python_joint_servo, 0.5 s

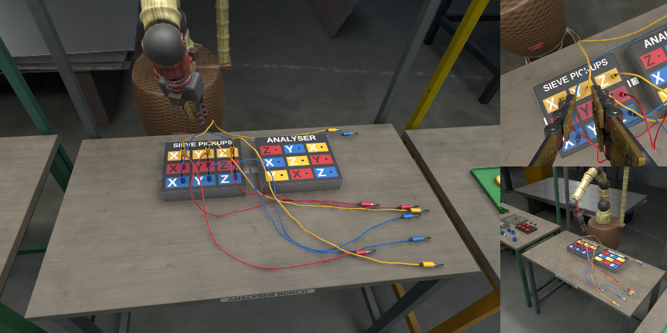R joints -6 2 28 95 10 73 23, 463 91 224, -32 14 -94, 37 93 1, 24. Torso joints 184. Base. Camera 1169 145 809, -66 10 -75, 11 99 3
arm.servo_j([-0.098, 0.041, 0.485, 1.659, 0.177, 1.271, 0.393])
arm.gripper.move(0.024)
torso.move(0.184)
base.move(0.000, 0.000, 0.000)

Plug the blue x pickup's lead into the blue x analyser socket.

arm.servo_j([-0.254, -0.154, 0.510, 1.807, 0.066, 1.089, 0.326])
